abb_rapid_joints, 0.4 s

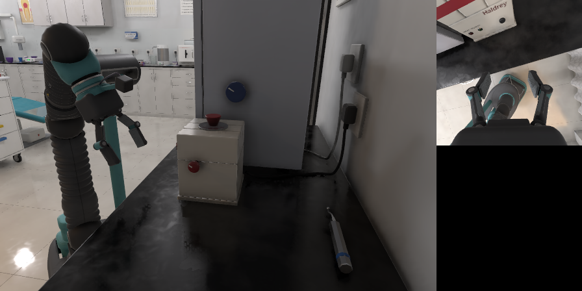R joints 0 -5 65 19 100 -22, 452 72 1027, 30 32 -90, 50 -86 -13, 73. Torso joints 135. Camera 1008 -81 1242, -77 53 -35, 57 82 1
MoveAbsJ [0.4,-4.6,65.3,19.0,100.3,-22.5], vmax, fine, tool0;
g_MoveTo 73.0;
Set_torso [135.4];

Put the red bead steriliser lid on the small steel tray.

MoveAbsJ [1.9,0.8,54.8,30.3,98.6,-32.6], vmax, fine, tool0;
g_MoveTo 65.7;
